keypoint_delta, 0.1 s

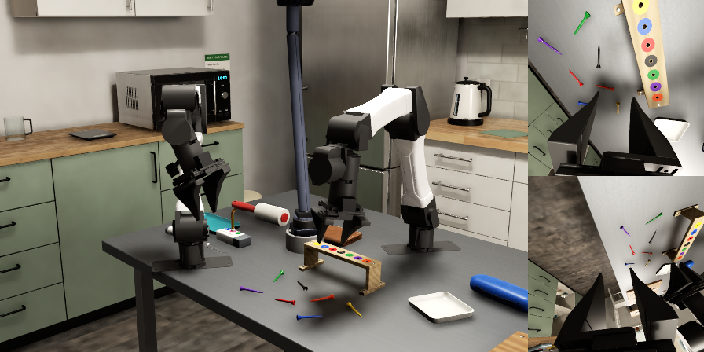R -133 388 1239, 40 89 -20, 73 -18 66, 42. L 141 456 1248, -9 99 -6, 98 10 18, 50. Camera 577, 0 24 97, 100 1 0

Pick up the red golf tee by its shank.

R494499513519490488509494499 L476496489494501505499497487
